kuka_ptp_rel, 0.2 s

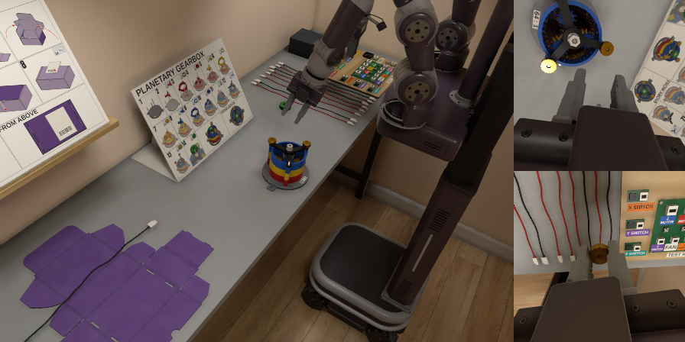R joints 4 3 44 101 -1 32 -11, 384 -214 176, 0 -1 -100, 13 -99 1, 22. L joints 24 17 -2 148 -134 1 -150, 337 316 203, 28 14 -95, 94 14 30, 34. Torso joints 794. Base. Camera -123 1292 948, 37 -64 -67, -83 -55 7

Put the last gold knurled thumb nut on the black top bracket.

R: PTP_REL {A1 -1.62, A2 -6.14, A3 0.25, A4 6.05, A5 -0.44, A6 -0.23, A7 1.17}
R: GRIP(15.7)
L: PTP_REL {A1 -0.18, A2 0.70, A3 -0.92, A4 0.28, A5 0.64, A6 0.07, A7 -0.47}
